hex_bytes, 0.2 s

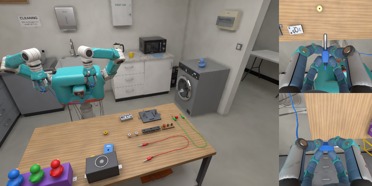R -600 443 806, 0 100 -1, -52 -1 -85, 17, tips 0 -15 122, 16 0 122, 0 16 122, -15 0 122. L -318 445 870, 0 100 1, -51 1 -86, 17, tips 0 15 122, 15 0 122, 0 -16 123, -16 0 122. Base. Camera 829, 0 51 86, 100 1 0

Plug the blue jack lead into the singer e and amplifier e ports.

80A813846800800800FB480080080080080080080080080080080080080581984C800800800FBD800800800800800800800800800800800800800800800
